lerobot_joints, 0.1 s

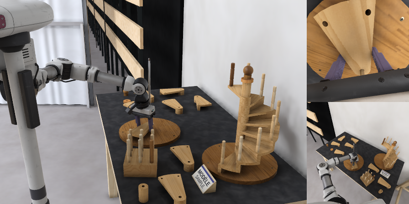R joints -25 85 103 94 104 74 112, 765 -204 50, 16 -1 -99, 8 100 0, 60. Torso joints 688. Base. Camera -509 -901 746, 83 42 -36, 45 -89 0
{"j1.pos": -24.6, "j2.pos": 85.4, "j3.pos": 102.8, "j4.pos": 94.0, "j5.pos": 104.3, "j6.pos": 74.1, "j7.pos": 112.2, "grip.pos": 55, "t1.pos": 688.1, "forward.pos": 0.0, "left.pos": 0.0, "turn_left.pos": 0.0}

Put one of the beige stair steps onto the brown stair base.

{"j1.pos": -24.6, "j2.pos": 85.4, "j3.pos": 102.8, "j4.pos": 94.0, "j5.pos": 104.3, "j6.pos": 74.1, "j7.pos": 112.2, "grip.pos": 65, "t1.pos": 688.1, "forward.pos": 0.0, "left.pos": 0.1, "turn_left.pos": 0.0}
